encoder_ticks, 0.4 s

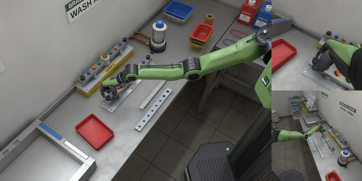R joints 50 10 41 -51 37, 751 -269 77, 17 24 -96, 81 -59 0, 20, tips 14 22 124, 15 72 126, 7 44 73, -10 41 65. Torso joints 776. Base. Camera 736 567 1183, -10 -61 -79, -99 14 1
2612,2157,2514,1465,2469,20,14,22,124,15,72,126,7,44,73,-10,41,65,776,0,0,2048

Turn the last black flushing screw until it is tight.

2581,2162,2637,1379,2495,35,15,12,124,15,81,126,7,44,74,-10,41,66,776,0,0,2048
